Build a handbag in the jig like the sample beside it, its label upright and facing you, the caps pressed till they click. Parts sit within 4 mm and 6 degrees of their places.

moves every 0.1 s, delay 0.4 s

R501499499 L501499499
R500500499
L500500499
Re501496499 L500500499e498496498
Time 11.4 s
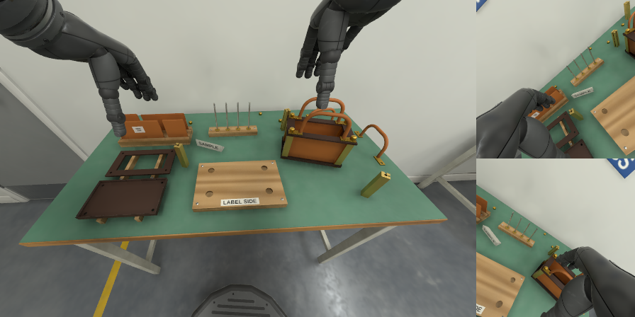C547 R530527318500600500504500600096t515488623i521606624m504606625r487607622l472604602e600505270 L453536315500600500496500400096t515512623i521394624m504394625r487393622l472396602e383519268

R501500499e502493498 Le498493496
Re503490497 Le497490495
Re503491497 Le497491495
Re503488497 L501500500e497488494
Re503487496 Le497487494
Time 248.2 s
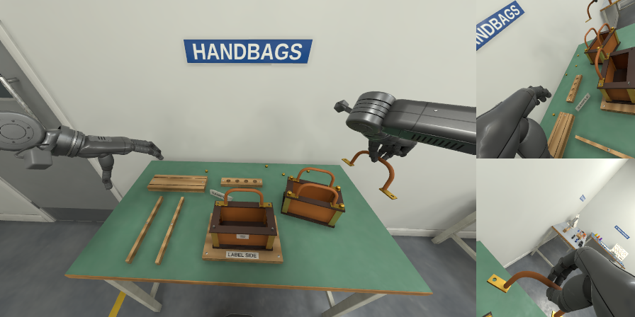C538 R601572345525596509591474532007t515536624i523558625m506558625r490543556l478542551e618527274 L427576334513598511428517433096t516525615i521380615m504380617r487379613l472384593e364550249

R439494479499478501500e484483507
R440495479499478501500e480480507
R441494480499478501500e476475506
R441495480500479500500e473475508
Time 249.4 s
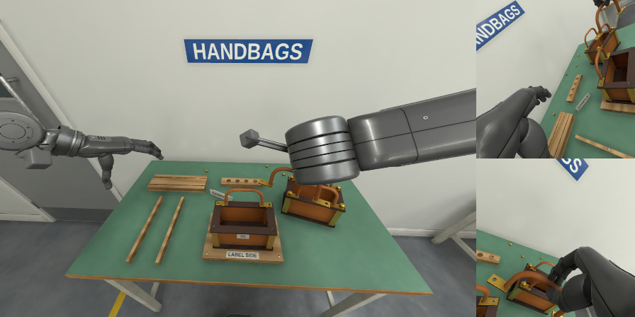C538 R531567323510597524536474590007t515536624i523558625m506558625r490543556l478542551e594507282 L427576334513598512428517433096t516525615i521380615m504380617r487379613l472384593e364550249

R463526488500486500500
R477544492500492501500
R489553496500497501500
R498551499
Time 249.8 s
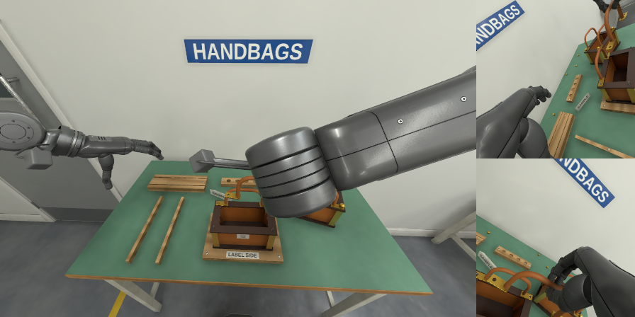C537 R510567316503597526510474596007t515536624i523558625m506558625r490543556l478542551e581504287 L427576334513598512428518433096t516525615i521380615m504380617r487379613l472384593e364550249

R501541500
R502526499
R501512499
hold
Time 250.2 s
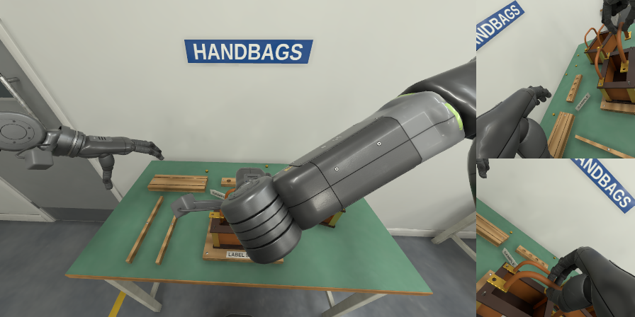C537 R503583314501597526503474597007t515536624i523558625m506558625r490543556l478542551e573509294 L427576334513598512428517433096t516525615i521380615m504380617r487379613l472384593e364550249

hold
hold
hold
R502499500
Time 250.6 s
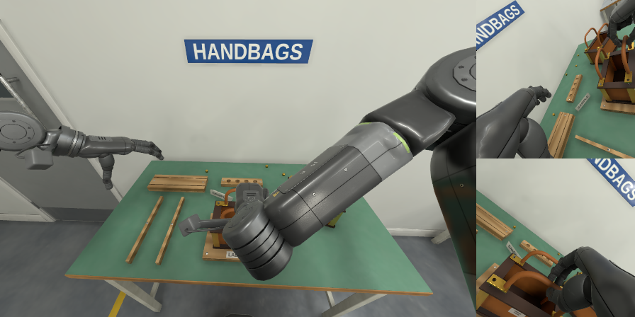C537 R503592314501597526503474596007t515536624i523558625m506558625r490543556l478542551e568516299 L427576334513598512428517433096t516525615i521380615m504380617r487379613l472384593e364550249

hold
R502500501
hold
R502499500
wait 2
R501502498501499501500
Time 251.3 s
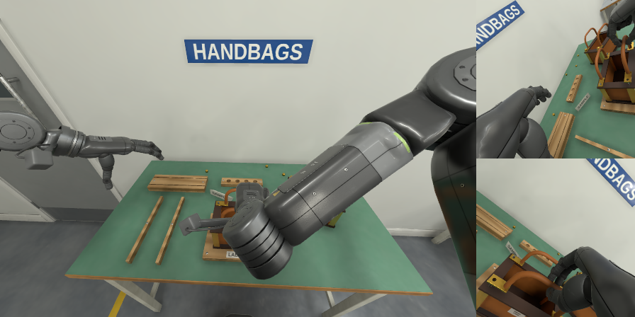C537 R504592314501597526504474596007t515536624i523558625m506558625r490543556l478542551e569516299 L427576334513598512428517433096t516525615i521380615m504380617r487379613l472384593e364550249

R501504497501498501500
R501506497501498501500
R501506499
R501506499
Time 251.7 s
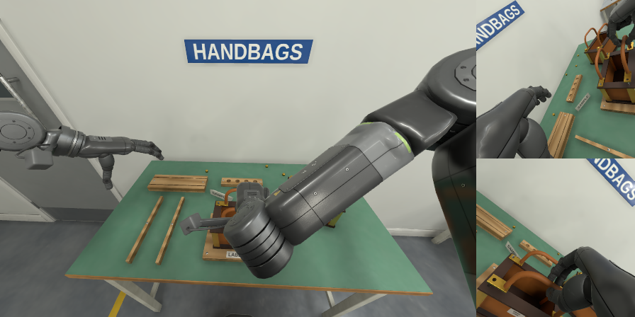C537 R504592314501597526504474596007t515536624i523558625m506558625r490543556l478542551e569516299 L427576334513598512428517433096t516525615i521380615m504380617r487379613l472384593e364550249

R502505500
R502503499
hold
hold
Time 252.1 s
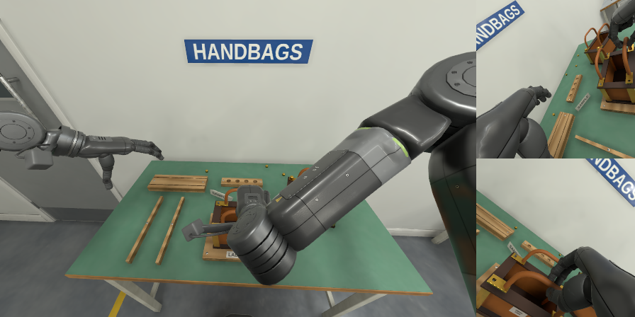C537 R504595313500596527502473596007t515536624i523558625m506558625r490543556l478542551e568518300 L427576334513598512428517433096t516525615i521380615m504380617r487379613l472384593e364550249

hold
R500502500
R501504500t500508498i500496499m500497499
R501504500t500503500i500499500m500499500
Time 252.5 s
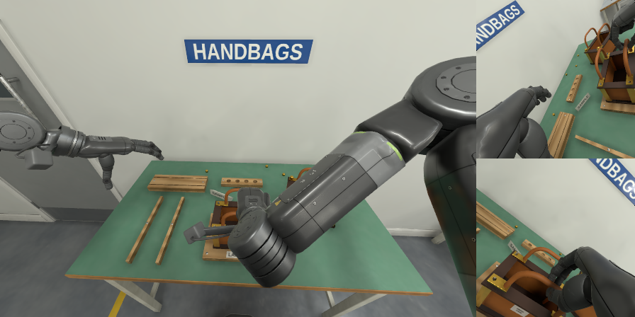C537 R504596313500596527502473596007t515536624i523558625m506558625r490543556l478542551e568519301 L427576334513598512428517433096t516525615i521380615m504380617r487379613l472384593e364550249

Rt500499500i500501500m500501500
Ri500501500
Rt500498500i500502500m500502500
Rt500498500i500503500m500502500
Rt500494500i500506500m500506500r500499501l500499501
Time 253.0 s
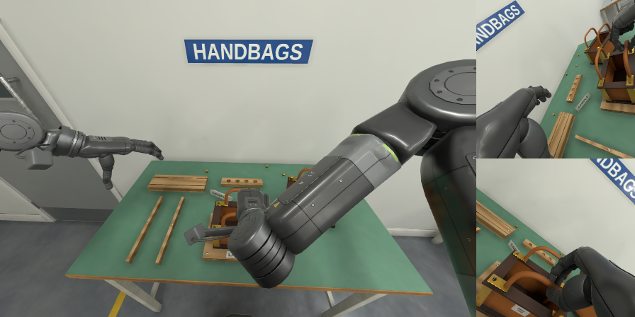C538 R504597313500596527502473596008t515536625i523559625m506559625r490543556l478542551e568520301 L427576334513598511428517433096t516525615i521380615m504380617r487379613l472384593e364550249

Rt500492500i500507500m500507500r500499502
Rt500493500r500498506l500499504
Rm500503500r500499504
Rr500499507l501499506
hold
